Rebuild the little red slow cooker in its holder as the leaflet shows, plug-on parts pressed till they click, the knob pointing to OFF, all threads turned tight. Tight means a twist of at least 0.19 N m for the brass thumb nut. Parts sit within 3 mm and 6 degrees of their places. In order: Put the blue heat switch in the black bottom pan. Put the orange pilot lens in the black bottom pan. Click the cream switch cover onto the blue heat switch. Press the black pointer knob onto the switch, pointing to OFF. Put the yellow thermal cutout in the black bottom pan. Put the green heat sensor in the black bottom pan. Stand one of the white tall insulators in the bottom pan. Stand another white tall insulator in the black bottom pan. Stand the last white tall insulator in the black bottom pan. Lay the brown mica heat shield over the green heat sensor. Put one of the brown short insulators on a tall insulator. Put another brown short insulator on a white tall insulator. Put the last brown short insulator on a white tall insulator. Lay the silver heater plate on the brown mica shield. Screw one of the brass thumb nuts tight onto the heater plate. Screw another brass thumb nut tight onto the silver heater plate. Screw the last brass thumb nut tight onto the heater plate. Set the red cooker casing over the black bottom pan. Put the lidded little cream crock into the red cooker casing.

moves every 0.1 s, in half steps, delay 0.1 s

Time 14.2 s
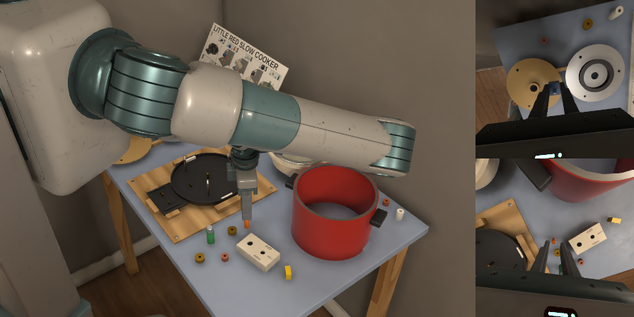C539 R503725467501600500508500400027e564629415 L417721563500600501584500554027e337657533

L551488357498498501500
L551488357498498501500
L551488357e548538475
L551488357500498500500e550518497
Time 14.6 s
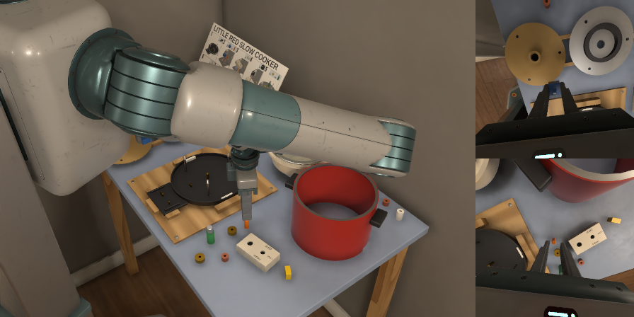C539 R503725467501600500508500400027e564629415 L425720541500600500584500555027e341664528

L551488357500496500500e555510510
L551488357e564506515
L550488356e573520498
L549490358e579534475
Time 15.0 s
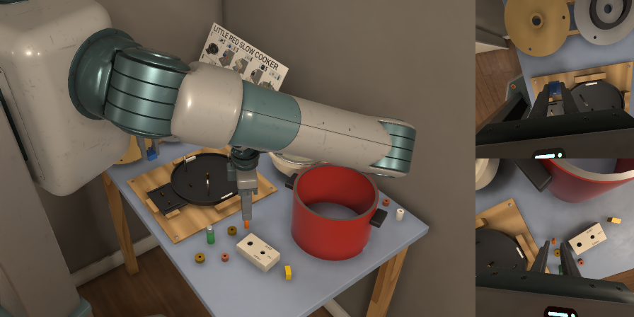C539 R503725467501600500508500400027e564629415 L433718519500600501583500556027e349667527

L546504366497498499500e576546455
L541522382e564548445
L529546411498498501500e540538450
L517558442
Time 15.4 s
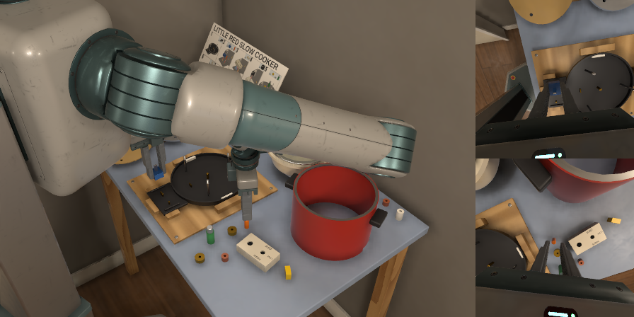C539 R503725467501600500508500400027e564629415 L440720499499600500582500557027e360673522

R497498499 L508548471
hold
hold
hold
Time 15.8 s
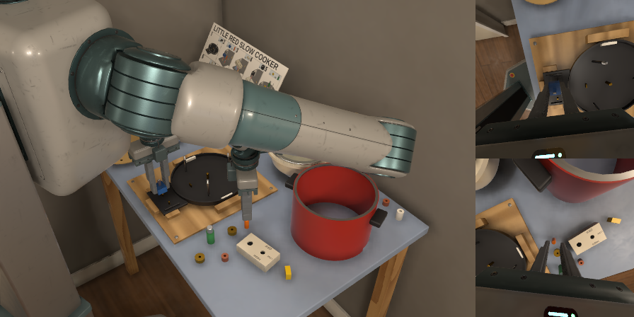C539 R503725467501600500508500400027e563629415 L442727494499600500582501557027e363676517

L499500498
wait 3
L497500499
hold
hold
L498502501
L501506502502498499500
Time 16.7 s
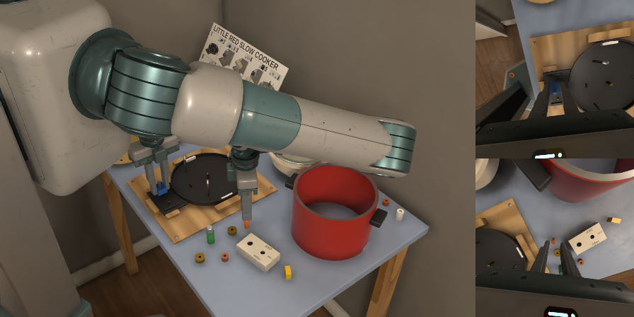C539 R503725467501600500508500400027e563629415 L442727493499600500582501557027e362676517

L502510504
L501512502
L500512500
L499512498
